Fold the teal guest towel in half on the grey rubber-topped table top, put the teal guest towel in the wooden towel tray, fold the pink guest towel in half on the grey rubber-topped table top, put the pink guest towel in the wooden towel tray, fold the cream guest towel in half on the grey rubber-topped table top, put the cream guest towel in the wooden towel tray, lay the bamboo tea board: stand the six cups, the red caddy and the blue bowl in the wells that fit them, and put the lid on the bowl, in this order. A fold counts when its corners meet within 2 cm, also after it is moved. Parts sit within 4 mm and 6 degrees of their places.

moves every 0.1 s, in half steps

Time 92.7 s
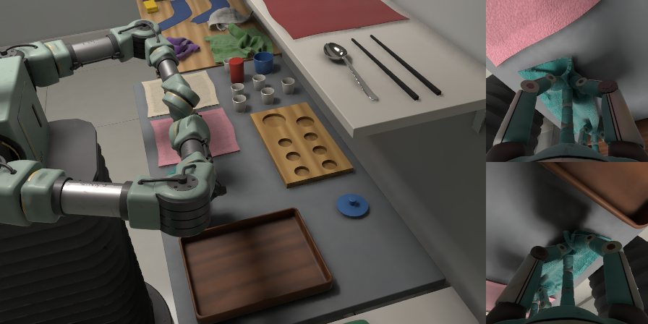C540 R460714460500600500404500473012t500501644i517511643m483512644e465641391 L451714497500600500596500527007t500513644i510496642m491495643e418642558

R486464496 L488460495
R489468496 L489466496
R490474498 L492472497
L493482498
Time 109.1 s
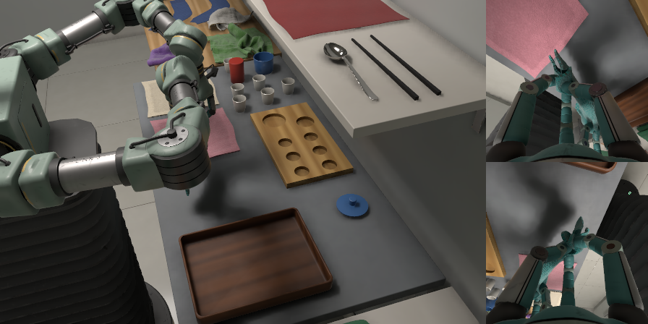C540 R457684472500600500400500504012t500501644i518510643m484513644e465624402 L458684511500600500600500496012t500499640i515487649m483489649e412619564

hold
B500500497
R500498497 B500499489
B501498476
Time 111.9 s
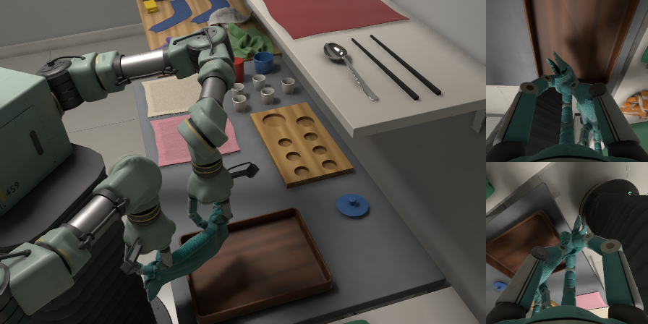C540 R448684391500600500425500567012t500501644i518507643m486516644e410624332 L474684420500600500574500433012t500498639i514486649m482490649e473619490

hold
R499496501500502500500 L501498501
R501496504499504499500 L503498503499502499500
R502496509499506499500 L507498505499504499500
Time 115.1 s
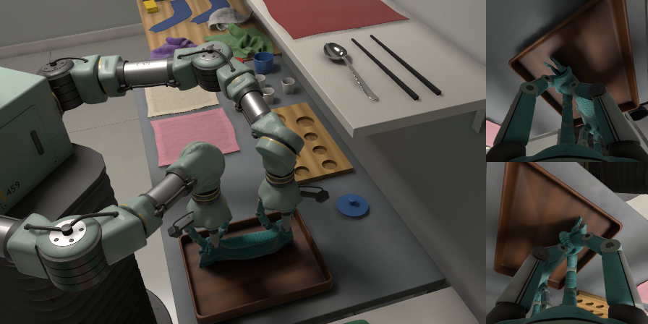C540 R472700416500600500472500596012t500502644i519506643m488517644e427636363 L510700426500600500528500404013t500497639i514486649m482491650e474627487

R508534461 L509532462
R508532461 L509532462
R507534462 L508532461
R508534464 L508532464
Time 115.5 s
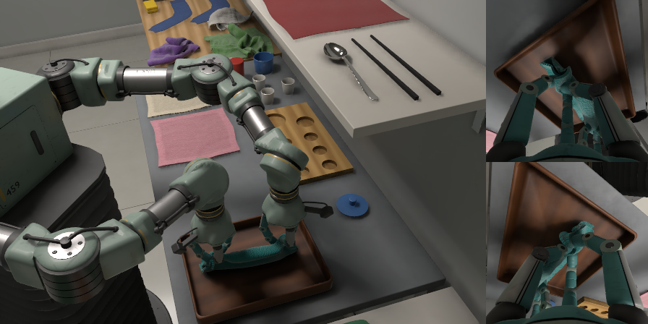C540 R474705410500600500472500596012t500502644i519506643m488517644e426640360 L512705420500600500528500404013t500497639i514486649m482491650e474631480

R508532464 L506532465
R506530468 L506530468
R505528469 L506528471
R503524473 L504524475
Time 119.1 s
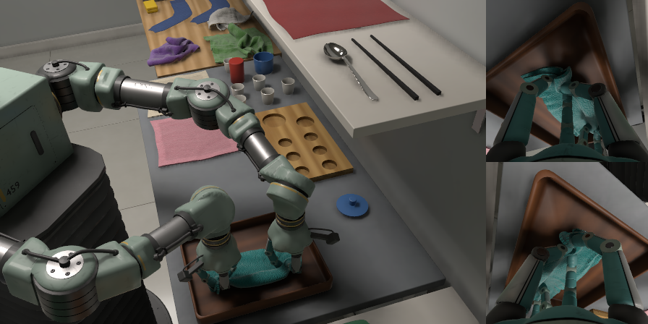C540 R477715401500600500472500596012t500502644i519506643m488517644e424646356 L514715412500600500527500404013t500497639i514486649m482490650e472639467

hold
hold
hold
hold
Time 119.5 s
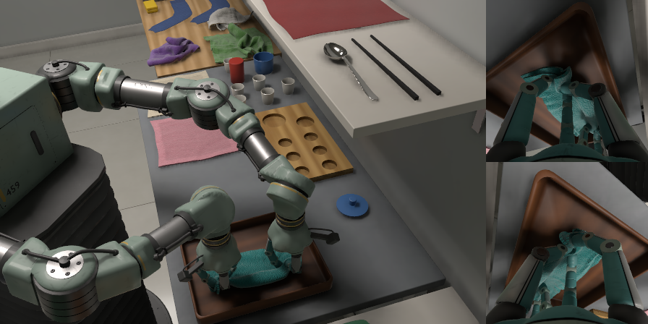C540 R477715401500600500472500596012t500502644i519506643m488517644e424646356 L514715412500600500527500404013t500497639i514486649m482490650e472639467

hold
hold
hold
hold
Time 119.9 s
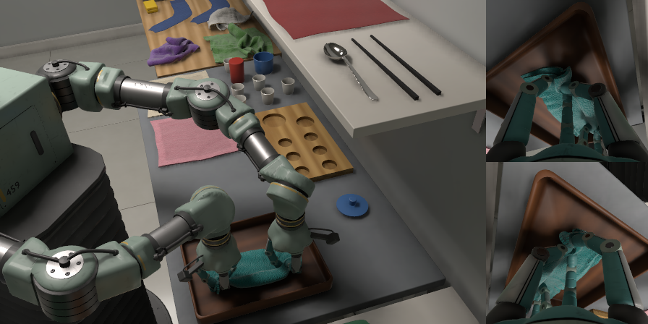C540 R477715401500600500472500596012t500502644i519506643m488517644e424646356 L514715412500600500527500404013t500497639i514486649m482490650e472639467

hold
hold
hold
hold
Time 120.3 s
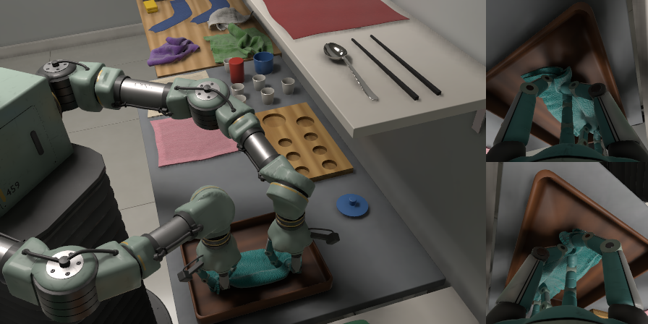C540 R477715401500600500472500596012t500502644i519506643m488517644e424646356 L514715412500600500527500404013t500497639i514486649m482490650e472639467

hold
R497500497 L499500499
R497502497
R498504494 L499504496
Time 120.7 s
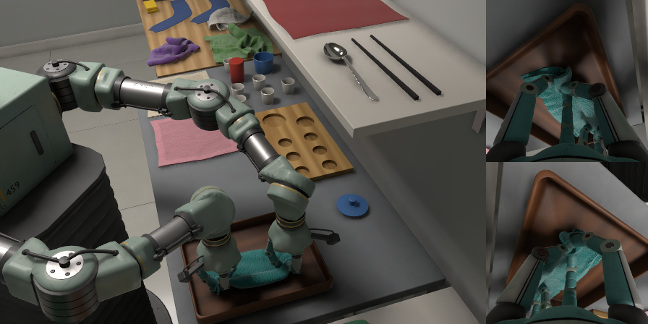C540 R477715401500600500472500596012t500502644i519506643m488517644e424646356 L514715411500600500527500404013t500497639i514486649m482490650e472639466

R498506494 L499506496
R498506494 L498506494
R499504496 L498504494
R499502496 L497502497
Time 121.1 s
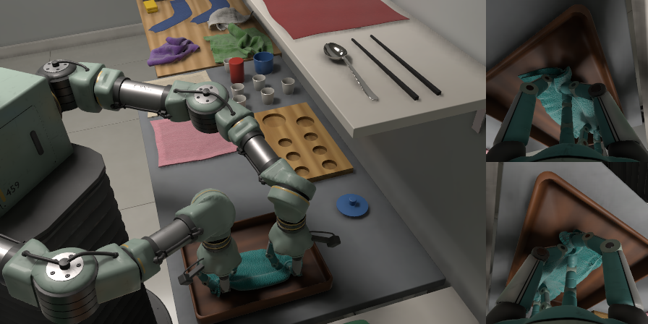C540 R477716400500600500472500596012t500502644i519506643m488517644e423647355 L514716411499600500527500404013t500497639i514486649m483490649e472640465

hold
hold
hold
hold
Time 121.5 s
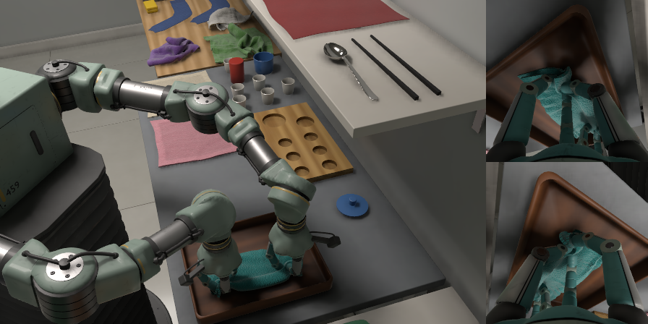C540 R477716400500600500472500596012t500502644i518506643m488517644e423647355 L514716410500600500527500404012t500497639i514486649m483490649e471640464

Rt500516489i480493490m516480488 L497500500t500518508i498508497m505504497
Rt500502496i488498495m508485494 Lt500531507i506504496m498499496
Rt500481501i500505501m494493500 Lt500540506i514500496m491495496
Rt500476501i507509503m487498502 Lt500535500i516495497m488493497
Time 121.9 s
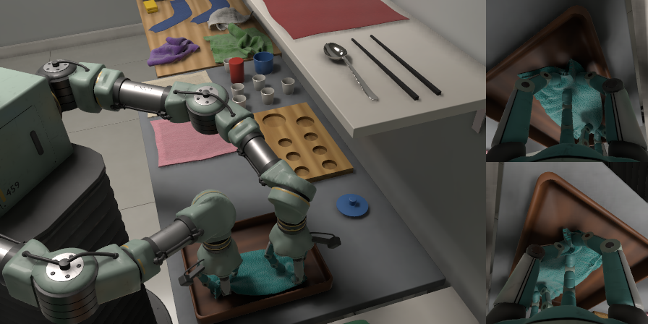C540 R477716400500600500472500596016t500492645i519507644m485512644e423647355 L515716410500600500527500404034t500530646i521490645m480489646e471640464

Rt500471502i508511504m486501503 Lt500533501i494503498m506503498
Rt500479501i509509503m488503503 Lt500527502i477511493m521512493
Rt500490501i505504502m495502502 Lt500508504i467517486m531518486
Rt500499501i503502501m498501501 Lt500495501i471515484m528516484
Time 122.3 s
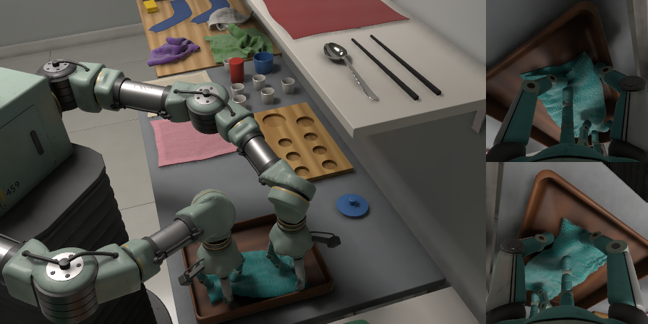C540 R477716400500600500472500596046t500468646i526516647m474515647e423647355 L515716411500600500527500404032t500554649i509500641m491499641e471641465

Rm499501500 Lt500485498i476512487m524512487
R496498498 L496496498t500486497i475508488m525508488
R496498498 L497496500t500486496i470509486m530509486
R495498497i501500500 L499496499t500495498i473505490m527506490
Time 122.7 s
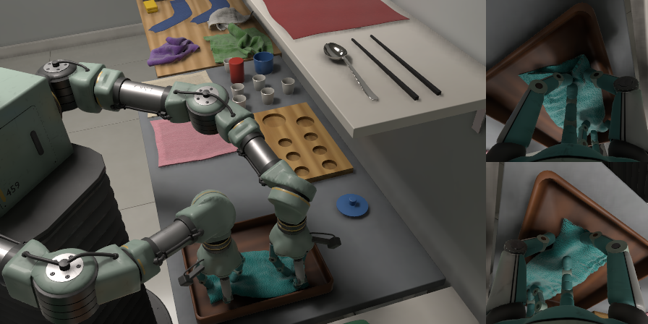C540 R477716400500600500472500596045t500470647i527517647m473515647e423647355 L515716410500600500527500404022t500536645i508507645m492506645e471640464

R496498496i501499500 Lt500501500i478502493m522503493
L499498499t500505501i481499494m518499494
R498498494 Lt500505501i484497494m516498494
Rm501500500 L499498499t500507501i494492499m505492499
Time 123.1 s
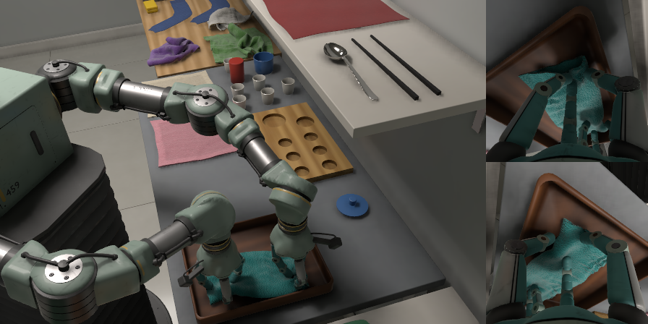C540 R477716399500600500472500596045t500470647i527516647m473515647e423647355 L515716410500600500527500404023t500540646i508505648m492505648e471641463

R496498496i501499499 Lt500490501i523474499m477475499
L499498499t500489501i525473496m475473496
R497498497i500499499 Lt500489500i526476493m474476493
R497498497i500499500 Li519485492m481485492
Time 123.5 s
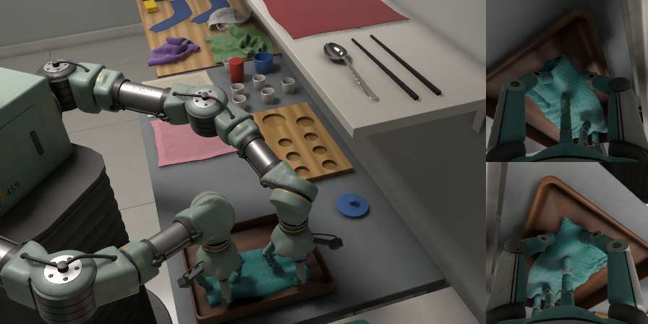C540 R477716399500600500472500596045t500470647i527515646m474515647e423647354 L515716410500600500527500404052t500530647i529479644m471479644e471641463

R497496497 L497496500i509494496m496500499
R496490498m500499500 L497490500i497505503m504507504
R494482500 L496482501i492509505m508509505
R494472502i499500500 L497470503i491509505
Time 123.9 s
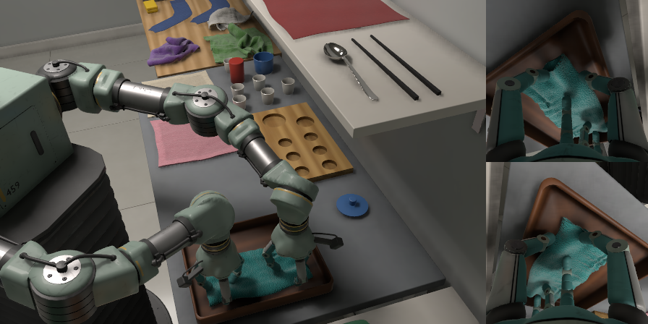C540 R476715399500600500472500596045t500470647i527514646m474515647e423646354 L516715409500600500527500404050t500530647i530481645m471483646e471640462

R493462504 L494460505
R490456509 L491456511
R488456513 L488456516
R483458517 L486456520
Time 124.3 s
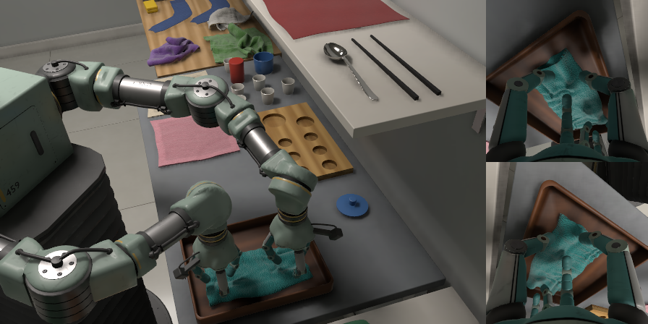C540 R475709400500600500472500596044t500470647i526515646m474515647e423643353 L515709411500600500527500404044t500530647i526485647m474485646e472636465

R483458520 L484458522
R482458522 L483458523
R480460520 L484460522
R485468516 L487468519
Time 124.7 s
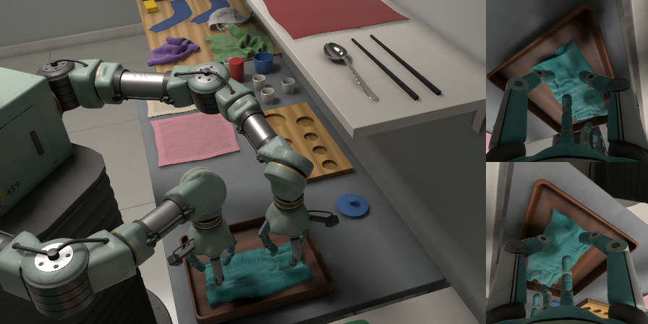C540 R473703403500600500472500596044t500470647i526515646m474515647e423639354 L513703414500600500527500404044t500530647i526485647m474485646e473632471

R487476512 L489474512
L491486508
hold
hold
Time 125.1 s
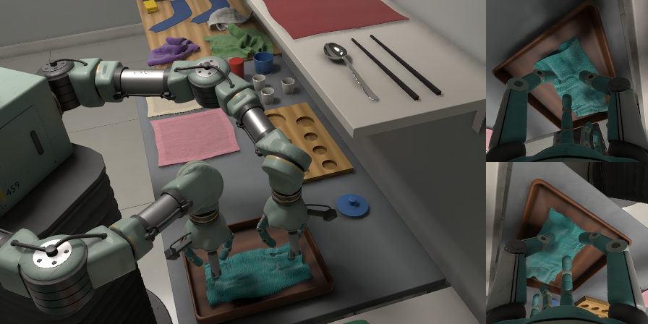C540 R472701404500600500472500596044t500470647i526515646m474515647e423637354 L512701416500600500527500404044t500530647i526485647m474485646e473630474

L497496500
hold
hold
R497496500 L497498500499500501500
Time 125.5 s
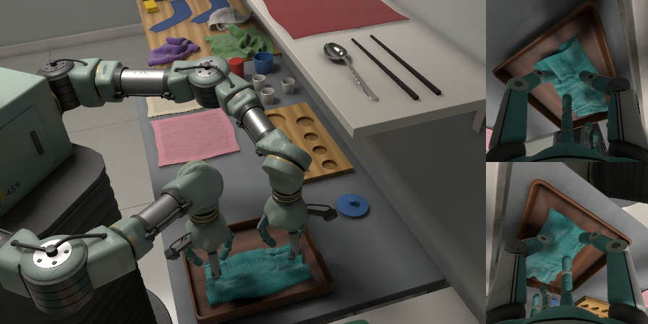C540 R472701404500600500472500596044t500470647i526515646m474515647e423637354 L512701416500600500527500404044t500530647i526485647m474485646e473629474

L497500503497500503500
L500504506493500507500
R496496501 L501508510488500511500
L502512511485500513500
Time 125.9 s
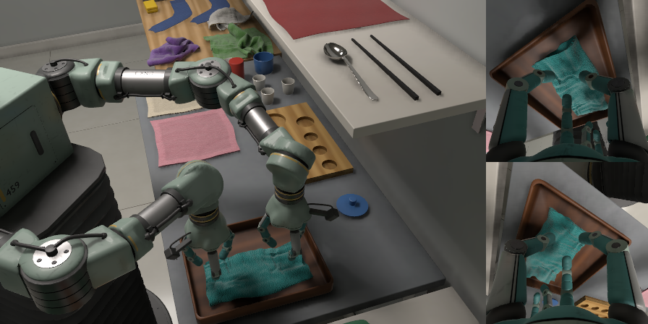C540 R472701405500600500472500596044t500470647i526515646m474515647e423637354 L513702416496600496527497404044t500530647i526485647m474485646e474631475

R496496504 L503514513484500515500
R496496504 L503514513482500516500
R494496505 L505514514482500516500
R493496504 L502516514481500517500
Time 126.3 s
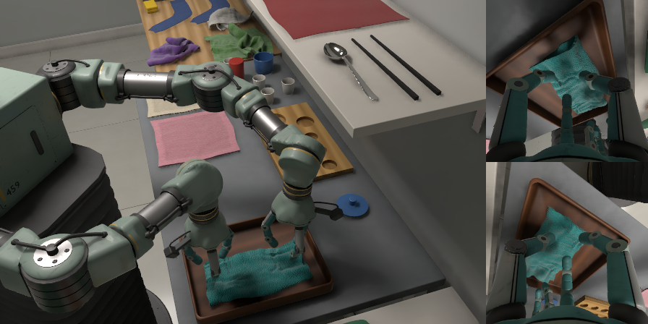C540 R472701405500600500472500596044t500470647i526515646m474515647e424637354 L514705418487598487527491404044t500530647i526485647m474485646e474635478

R493496504 L502516514482500516500
R493496504 L502518514482500516500
R493496507 L502520511484500515500
R493494507 L499526511488500511500
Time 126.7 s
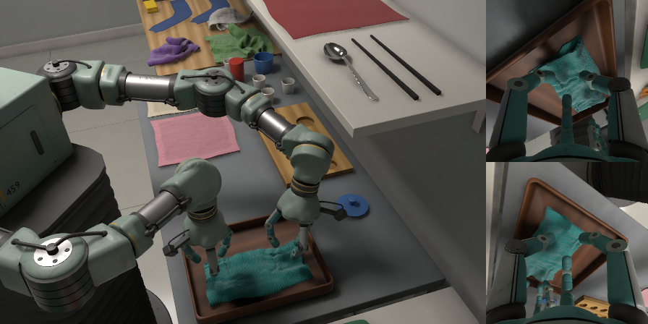C540 R471701406500600500472500596044t500470647i526515646m474515647e424637354 L515708420478595478529484405044t500530647i526485647m474485646e474639479

R493494507 L497532508493500507500
R494494505 L495532507
R493496504 L494526505499500501500
R493496504 L494514502
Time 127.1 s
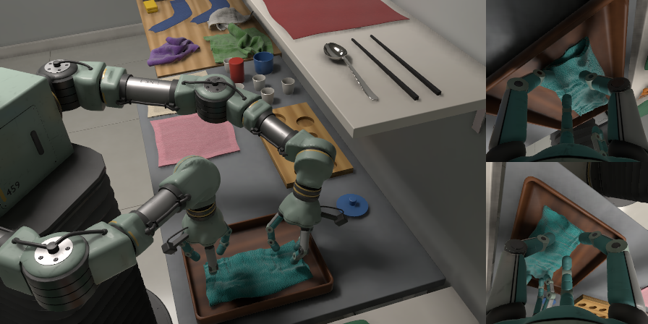C540 R470700407500600500472500596044t500470647i526515646m474515647e424637355 L515713421476594475529483406044t500530647i526485647m474485646e474643479

R491496505
R493496507 L494500502
R493496507 L493498504
R493494507 L492498509
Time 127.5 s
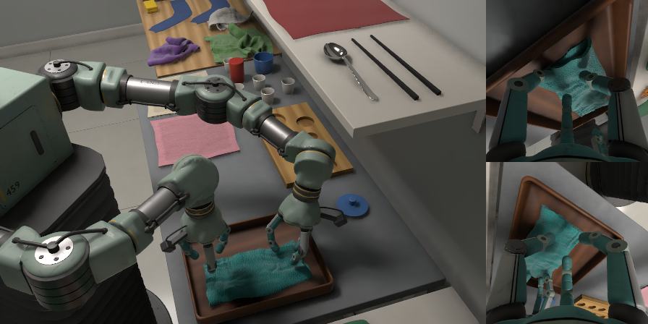C540 R470700408500600500472500596044t500470647i526515646m474515647e424636355 L514714421476594475529483406044t500530647i526485647m474485646e474644479

R493494507 L491496511
R493494507 L489496515
R493496507 L488496516
R493496504 L487496519
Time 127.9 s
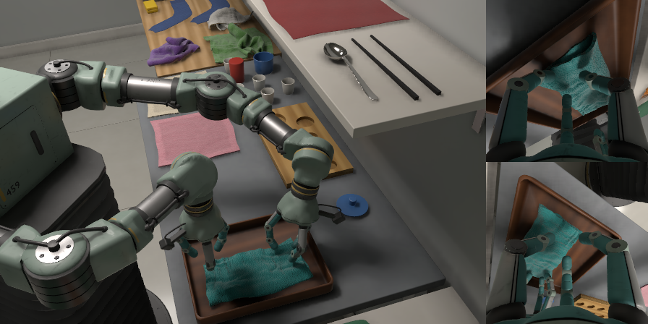C540 R469700409500600500472500596044t500470647i526515646m474515647e424636355 L514714424476594475529482406044t500530647i526485647m474485646e474644483

R493496504 L487496519
R493496504 L489496518
R493496507 L491498514
R493496507 L492498509
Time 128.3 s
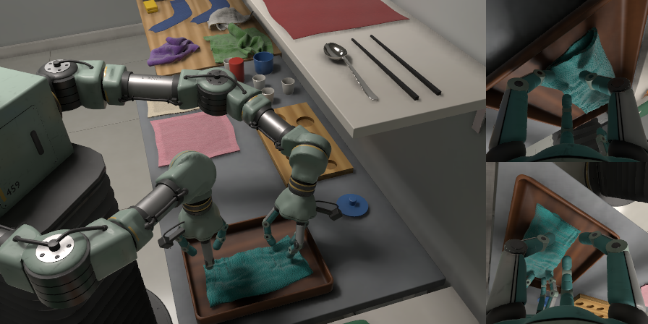C540 R468699410500600500472500596044t500470647i526515646m474515647e424636355 L513714426476594475529482406044t500530647i526485647m474485646e474644487

R493494507 L495496507
R494494505 L496492504
R494494505 L494484502
R493496504 L493476501503500497500
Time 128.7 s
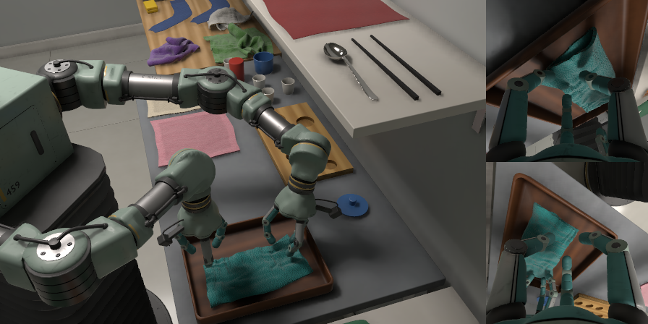C540 R468699411500600500472500596044t500470647i526515646m474515647e424636356 L512713427476594475529483406044t500530647i526485647m474485646e474643488

R491496505 L491466502506500495500
L491456505512500489500
R493496504 L488450511515500487500
L486450518518500484500
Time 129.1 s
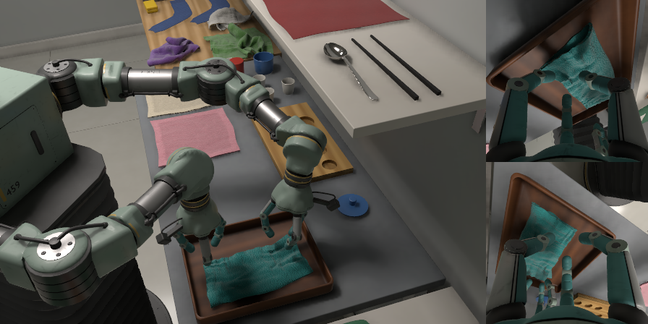C540 R467699412500600500472500596044t500470647i526515646m474515647e424636356 L512707428481596481528486405044t500530647i526485647m474485646e474639490

L484452522517500483500
R496496501 L486460520516500485500
L487468519513500488500
hold
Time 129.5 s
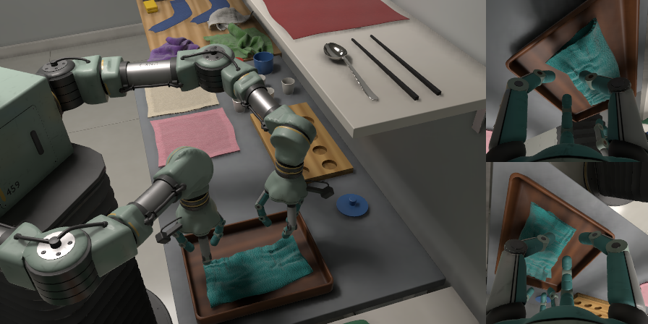C540 R467699412500600500472500596044t500470647i526515646m474515647e425636356 L510701432489599489527492404044t500530647i526485647m474485646e474632494

R497498500
L494494502501500499500
hold
hold
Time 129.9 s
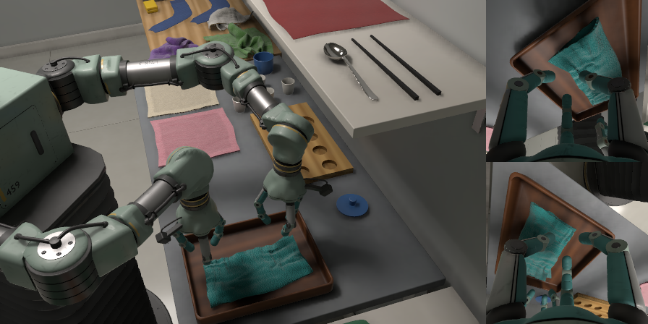C540 R467699412500600500472500596044t500470647i526515646m474515647e425636357 L510701432490599490527493404044t500530647i526485647m474485646e474631495

hold
hold
hold
L497496497
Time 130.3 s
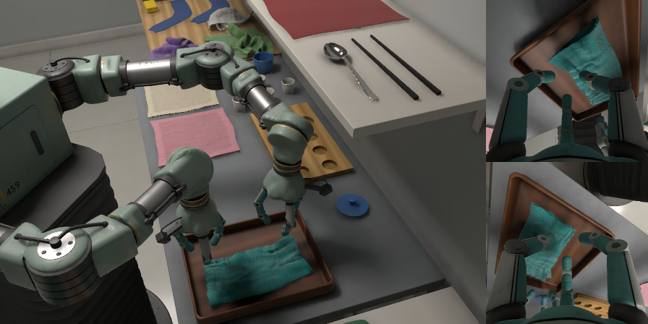C540 R467699413500600500472500596044t500470647i526515646m474515647e425636357 L510701432490599490527493404044t500530647i526485647m474485646e474631495

R496496498
hold
L496496498
hold
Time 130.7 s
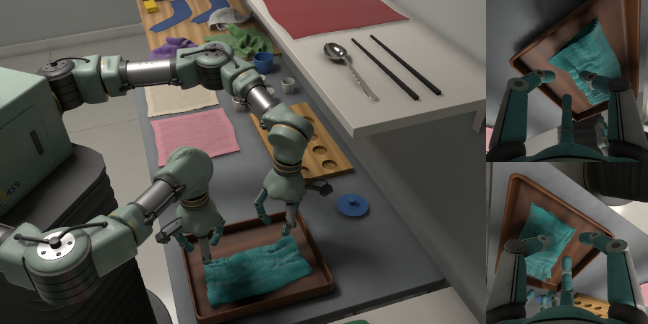C540 R467699412500600500472500596044t500470647i526515646m474515647e424636356 L510701432490599490527493404044t500530647i526485647m474485646e474631495

hold
L497498497500498500500t500506500i505497500m495497500
L498500494501494501500
L501502489503490503500t500505500i505497500m496498500
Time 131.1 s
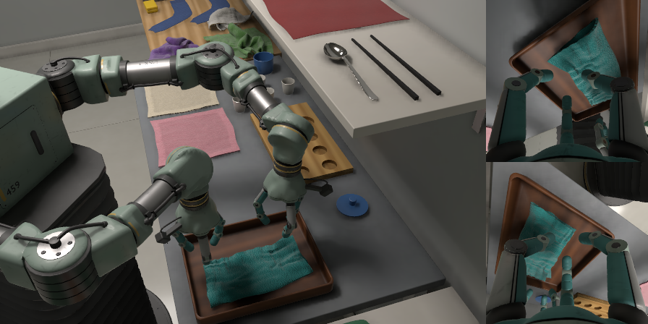C540 R467699412500600500472500596044t500470647i526515646m474515647e424636356 L510701432490599490529493404053t500535647i529483647m470482646e474631494

L502506485504484502500
L506508479505478503500
L506510476505474503500
L507510475505472506500
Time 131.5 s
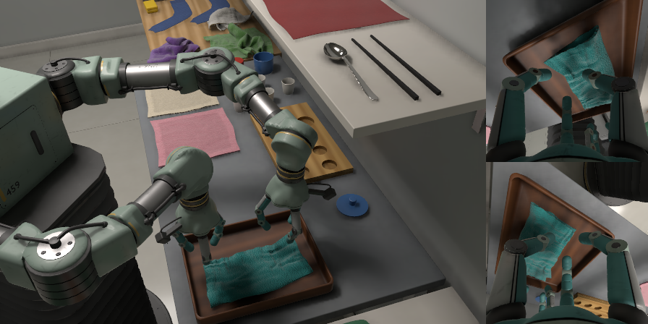C540 R467699412500600500472500596044t500470647i526515646m474515647e424636356 L511702429489599491539496408055t500536647i531482647m469482646e474632490

L507512472505472506500
L507512472505470506500
L507512472507470505500
L509512474507470505500
